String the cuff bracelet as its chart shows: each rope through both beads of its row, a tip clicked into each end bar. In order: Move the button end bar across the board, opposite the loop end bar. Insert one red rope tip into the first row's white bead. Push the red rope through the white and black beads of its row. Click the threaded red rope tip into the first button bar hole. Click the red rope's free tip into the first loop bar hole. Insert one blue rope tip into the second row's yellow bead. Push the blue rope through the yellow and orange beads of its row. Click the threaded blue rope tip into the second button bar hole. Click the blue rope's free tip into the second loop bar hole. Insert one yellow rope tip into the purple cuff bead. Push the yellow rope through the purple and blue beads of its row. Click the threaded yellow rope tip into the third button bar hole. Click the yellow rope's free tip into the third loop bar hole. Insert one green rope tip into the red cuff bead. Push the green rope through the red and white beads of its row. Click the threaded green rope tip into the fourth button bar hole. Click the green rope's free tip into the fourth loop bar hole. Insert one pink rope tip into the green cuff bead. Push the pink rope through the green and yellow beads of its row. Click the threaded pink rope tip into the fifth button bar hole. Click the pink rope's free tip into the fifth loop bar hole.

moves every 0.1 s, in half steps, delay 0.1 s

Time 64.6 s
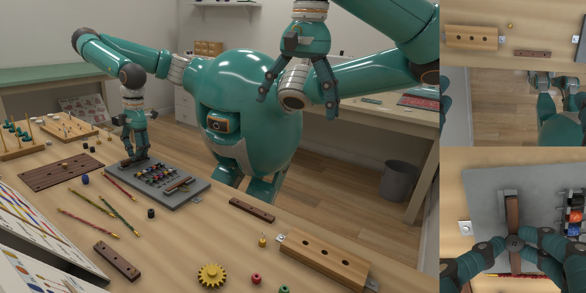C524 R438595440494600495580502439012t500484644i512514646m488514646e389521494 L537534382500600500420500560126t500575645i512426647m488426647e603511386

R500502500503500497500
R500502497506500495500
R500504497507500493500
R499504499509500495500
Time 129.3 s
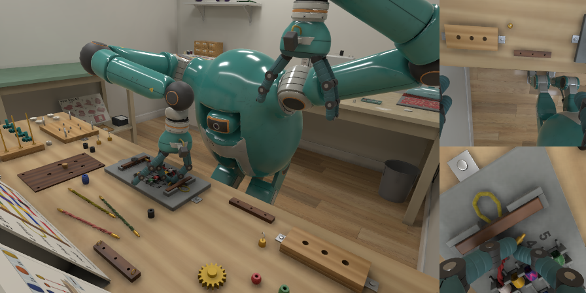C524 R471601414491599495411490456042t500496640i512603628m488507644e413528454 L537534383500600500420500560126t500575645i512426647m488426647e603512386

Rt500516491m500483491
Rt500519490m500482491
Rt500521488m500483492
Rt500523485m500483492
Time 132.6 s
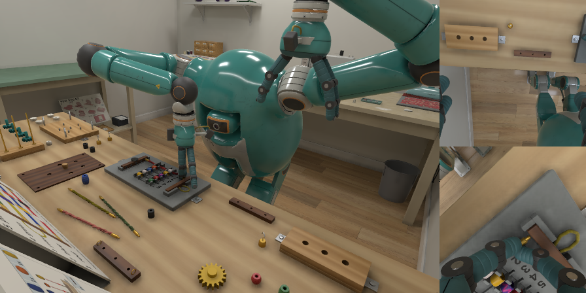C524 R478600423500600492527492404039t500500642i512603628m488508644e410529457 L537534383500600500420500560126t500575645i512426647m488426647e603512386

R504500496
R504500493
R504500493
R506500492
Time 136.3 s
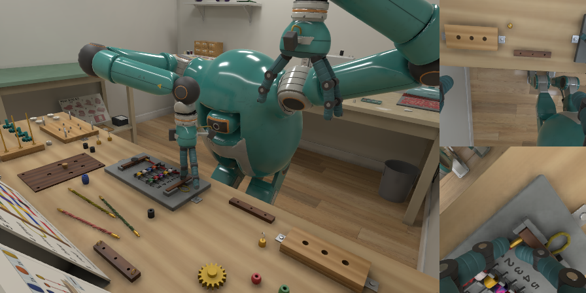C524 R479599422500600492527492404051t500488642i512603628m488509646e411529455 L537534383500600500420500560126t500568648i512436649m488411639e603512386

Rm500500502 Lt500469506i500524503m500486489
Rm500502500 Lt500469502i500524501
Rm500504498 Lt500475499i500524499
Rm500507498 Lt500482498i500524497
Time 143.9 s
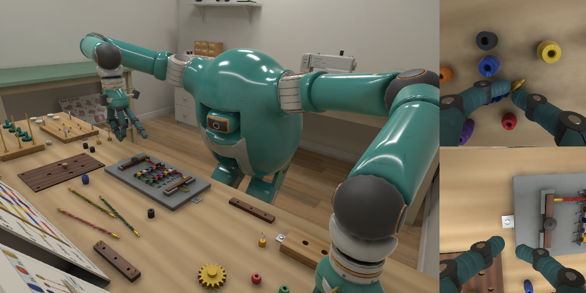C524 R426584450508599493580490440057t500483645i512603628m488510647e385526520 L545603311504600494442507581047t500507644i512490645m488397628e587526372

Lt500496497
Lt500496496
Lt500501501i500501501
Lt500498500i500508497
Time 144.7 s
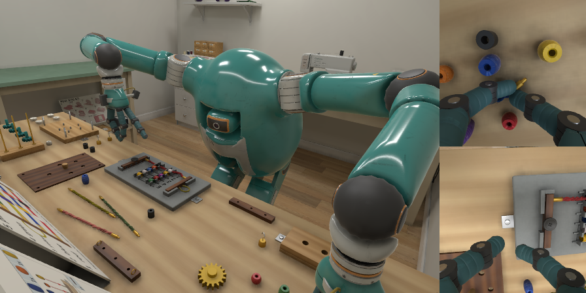C524 R426584450508599493580490440057t500483645i512603628m488510647e385526520 L545603311504600494442507581042t500505643i512495644m488397628e587526372

Lt500488492i500516490
Lt500486491i500517489
Lt500485490i500519489
Lt500483489i500519488
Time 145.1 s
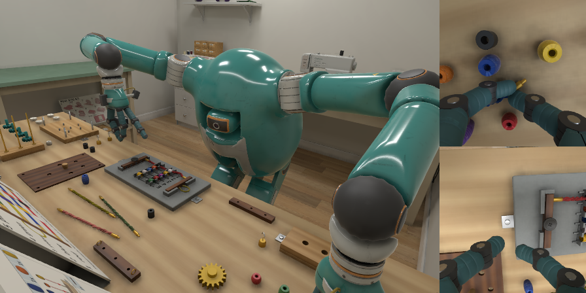C524 R426584450508599493580490440057t500483645i512603628m488510647e385526520 L545603311504600494442507581041t500504642i512495644m488397628e587526372

hold
hold
hold
hold
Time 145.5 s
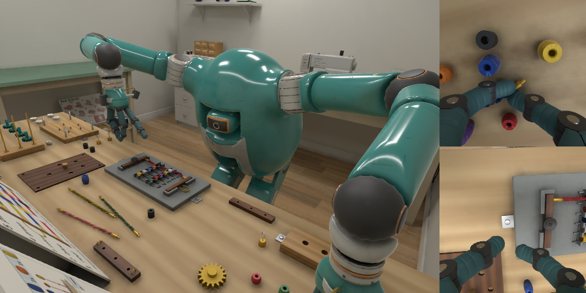C524 R426584450508599493580490440057t500483645i512603628m488510647e385526520 L545603311504600494442507581041t500503642i512495644m488397628e587526372

hold
hold
hold
hold
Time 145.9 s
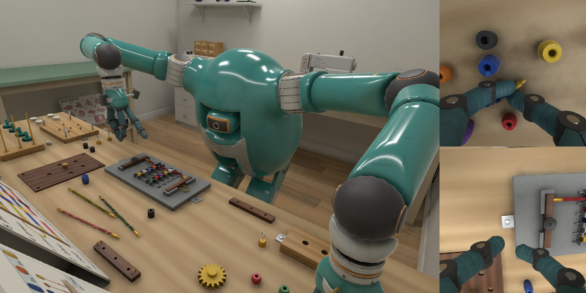C524 R426584450508599493580490440057t500483645i512603628m488510647e385526520 L545603311504600494442507581041t500503642i512495644m488397628e587526372

hold
hold
hold
hold
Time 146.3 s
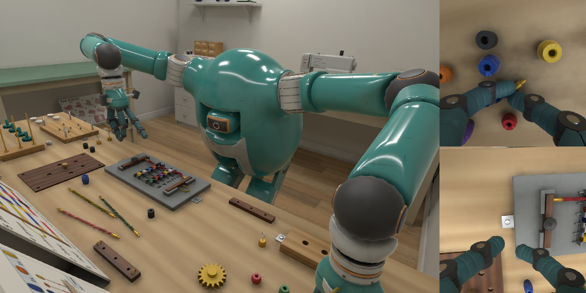C524 R426584450508599493580490440057t500483645i512603628m488510647e385526520 L545603311504600494442507581041t500503642i512495644m488397628e587526372

hold
hold
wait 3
L500496500
L500490500
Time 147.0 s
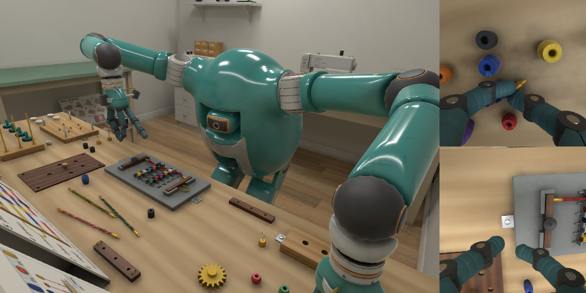C524 R426584450508599493580490440057t500483645i512603628m488510647e385526520 L545603311504600494442507581041t500503642i512495644m488397628e587526372

L499478499
L497468500500502500500
L497456503500504500500
L496444504500506500500
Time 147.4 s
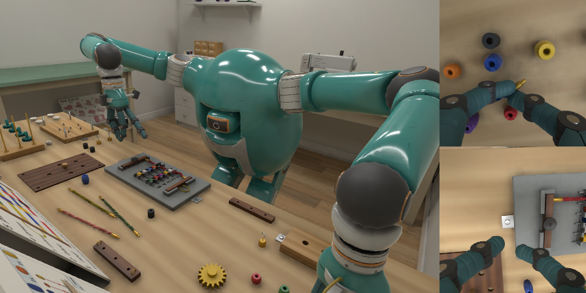C524 R426584450508599493580490440057t500483645i512603628m488510647e385526520 L545596311504600494443507582041t500503642i512495644m488397628e588525373

L493428504500506500500
L491416505500506500500t500499499i500504499
L490406507500508500500t500496497i500506498
L487402510501510499500t500493494i500509497
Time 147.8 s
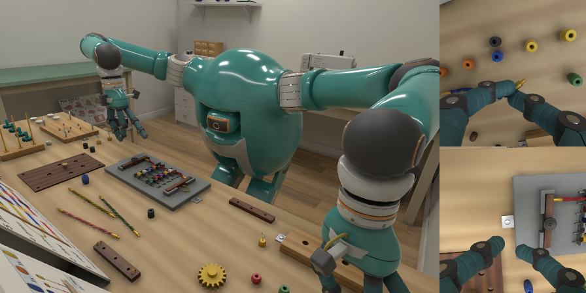C524 R426584450508599493580490440057t500483645i512603628m488510647e385526520 L543579312503600493447507585042t500504642i512495644m488397628e589521374

L480404514501510499500t500490493i500512496
L471412519500512500500t500488492i500514495
L462424527500512500500t500486491i500515494
L454436535501510499500
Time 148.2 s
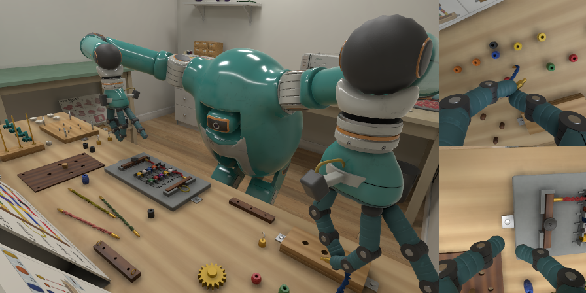C524 R426584450508599493580490440057t500483645i512603628m488510647e385526520 L537559317503600493455507589042t500505642i512496645m488397628e586516374

L444452542501510499500e475476499
L434464546500510500500e473476501
Re501494501 L426476553500508500500
L419488560500508500500
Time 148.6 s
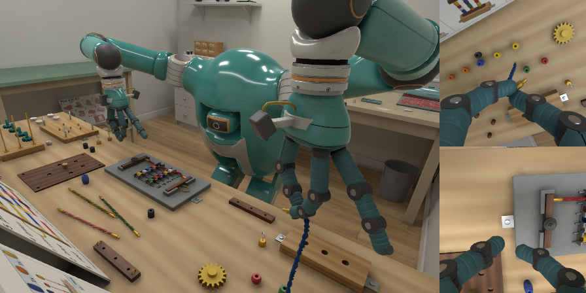C524 R426584450508599493580490440057t500483645i512603628m488510647e385526520 L523551327503600493461508592042t500505642i512496645m488397628e580511374

L415496564500508500500
L415502564503508500500
L415502561501508501500
L415502561500508500500
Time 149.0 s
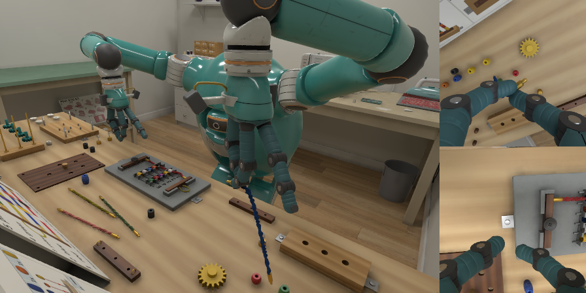C524 R426584450508599493580490440057t500483645i512603628m488510647e385525520 L505550341503600493467508594041t500505642i512496645m488397628e571509373

L415502564500508500500e442484500
L415502564501508501500e439482502
L415500564501510501500e435486504
L415502564501510501500e429488506
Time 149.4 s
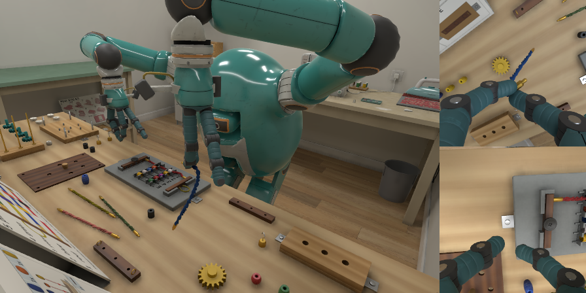C524 R426584450508599493580490440057t500483645i512603628m488510647e385525520 L486551355502600493473508596041t500505642i512496645m488397628e557506373

L413502562500508500500
L415502561500508500500
R500500500 L417504561501508501500
L422508557501506501500
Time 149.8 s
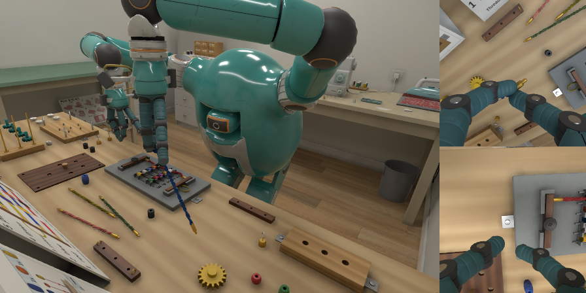C524 R426584450508599493580490440057t500483645i512603628m488510647e385525520 L467551368502600493479507598041t500505642i512496645m488397628e540504376

L426512556500506500500
L433518552500508500500e437500524
L443524545e448502521
L453530541500504503500
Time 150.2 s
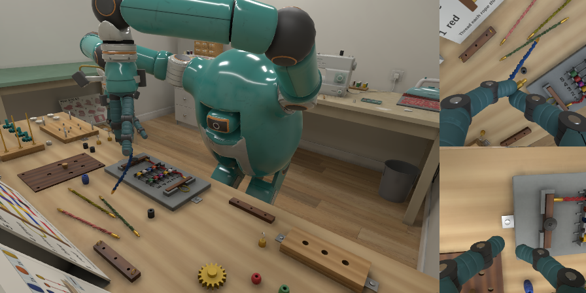C524 R426584450508599493580490440057t500483645i512603628m488510647e385525520 L452555380502600493484507598041t500505642i512496645m488397628e526505381

L468538536499504501500
L481544532
L496550531501502501500
L508554531501502501500
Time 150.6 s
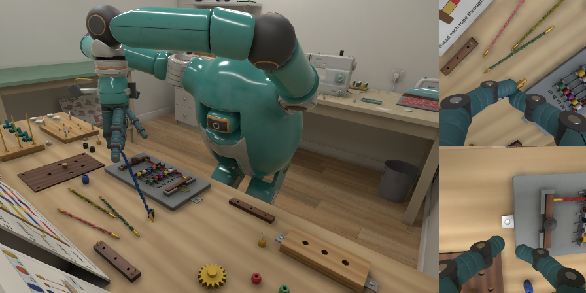C524 R426584450508599493580490440057t500483645i512603628m488510647e385525520 L448565387501600493486507599041t500505642i512496645m488397628e521508381

L517554533
L527556538
L533552541e514506489
L537552545e512504492
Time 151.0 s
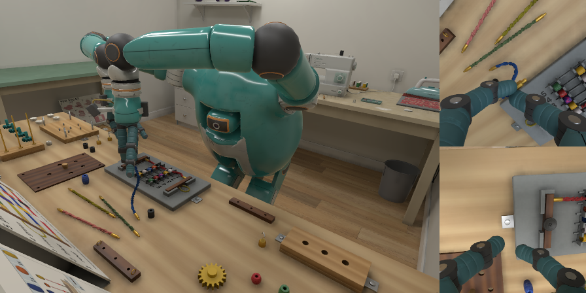C524 R426584450508599493580490440057t500483645i512603628m488510647e385525520 L453577395501600493486508599041t500505642i512496645m488397628e524511378

L540548548500500497500e509504495
L541546549499500496500
L539540551499498496500
L538538552497498494500
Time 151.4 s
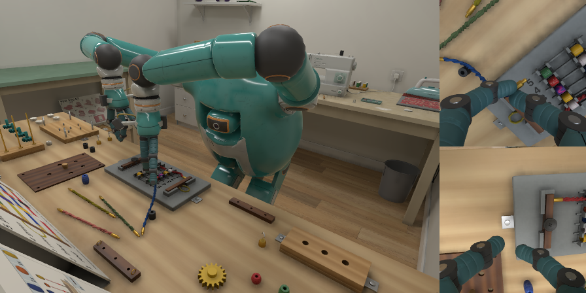C524 R426584450508599493580490440057t500483645i512603628m488510647e385525520 L462587406503600491486509599041t500505642i512496645m488397628e525512377

L537536548497498491500
L531532542496498490500
L526528539498498489500
L522522532498498489500
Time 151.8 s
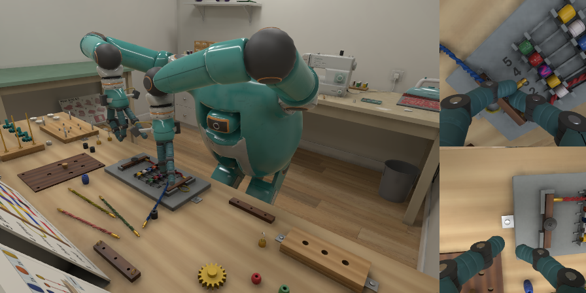C524 R426584450508599493580490440057t500483645i512603628m488510647e385525520 L469594416510599489485513598041t500505642i512496645m488397628e520513379

L518518525499498490500e477500513
L512514519499498490500
L507510513500498492500
L503508509502498493500
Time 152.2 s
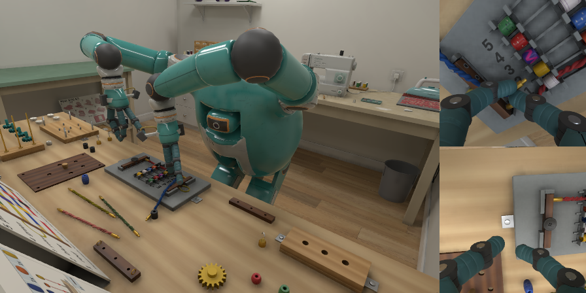C524 R426584450508599493580490440057t500483645i512603628m488510647e385525520 L472597420517598488485515598041t500505642i512496645m488397628e515514382

hold
hold
hold
hold
